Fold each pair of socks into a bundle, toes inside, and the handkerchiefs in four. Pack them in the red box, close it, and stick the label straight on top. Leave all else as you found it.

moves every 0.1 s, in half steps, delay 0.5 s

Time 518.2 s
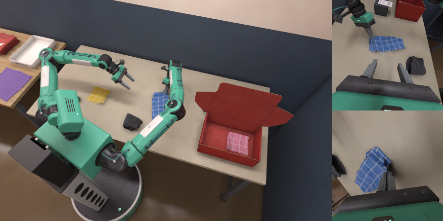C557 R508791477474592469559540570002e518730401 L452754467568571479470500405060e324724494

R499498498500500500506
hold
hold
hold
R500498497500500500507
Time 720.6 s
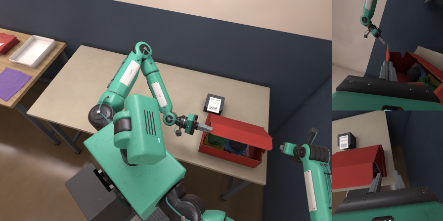C557 R647721342513588546596500471038e613672227 L565726369595500470496599486002e472681456

R464498519496500501503e506494515 L495522494531500492500e506522498
R464500519496500501500e509488528 L496524495533500490500e500532500
R461504522494500502503e508482531 L495524496532500489500e497528500
R459508526494500502500e508480534 L494522499532500489500e502518496
R458512524496500501504 L496524498533500490500e502524496
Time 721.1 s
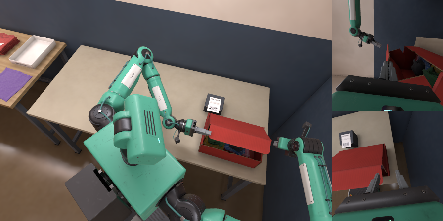C557 R641719346513590542596500471045e614670231 L564732367595500470505599514002e474688456

R458512524496500501500 L496522498533500490500e494528499
R461512522497500502500 L496522498531500492500e493526500
R463514520497500502500 L497522500530500490500e497520500
R463514518496500501503 L498520501528500491500e499516498
R465514516 L498518501528500491500e500510500
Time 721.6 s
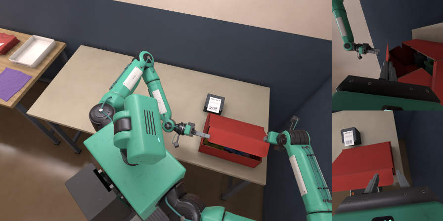C557 R632721352512592538596500471055e616666238 L564739366595499470513590541002e474695455

R468516517498500501500 L498520501528500491500e498512501
R468518517498500501500 L498520501530500493500e500512497
R466522515497500500500 L497520502531500492500e493516500
R465524516 L497522502533500490500e492522499
R465526516 L498524504533502490500e496516498
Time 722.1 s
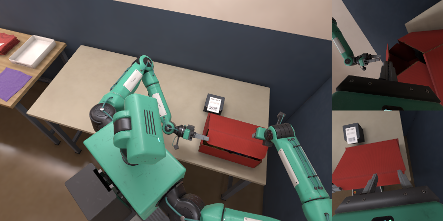C557 R622725358511593534596500471058e617663246 L564745366595500470520575563002e473702455

R466528518 L500524503533502490500e493520498
R472532516 L498524501533500490500e493522498
R478534514 L497522502530500493500e500510497
R483534510 L498520504525500494500e500508497
R487536510 L498518501524500495500e493516498
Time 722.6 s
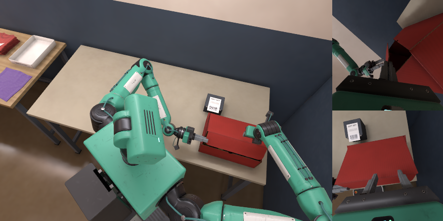C557 R614732362510594533596500471058e619662253 L564751367595499470525553581002e472708455

R490532507 L498514501521500494500e489520498
R495516504 L498508501e492512499
hold
L496498498503500500500
hold
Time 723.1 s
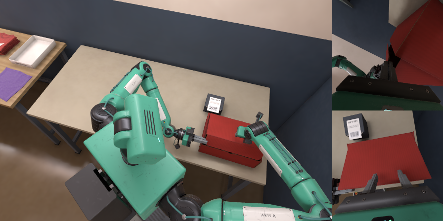C557 R608741366510594533596500471058e620664260 L564757368595499470529529591002e471713454

hold
hold
hold
R498498501
hold
